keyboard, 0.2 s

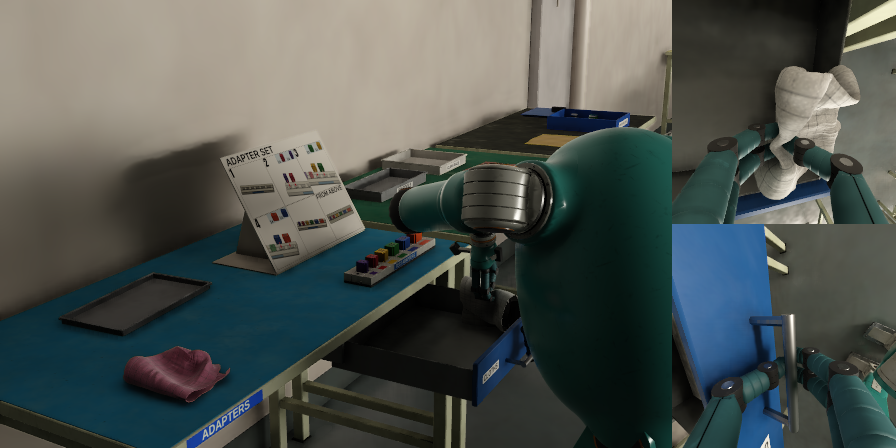R 420 808 1759, -41 88 24, 75 48 -46, 0, tips 0 -2 142, 12 9 146, -12 9 146. L 350 736 1934, 14 97 22, 50 -26 82, 0, tips 0 6 142, 12 -8 145, -12 -9 145. Base. Camera 1481, 0 28 96, 100 2 0

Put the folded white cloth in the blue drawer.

L> a12 f20 s18 k1 j1
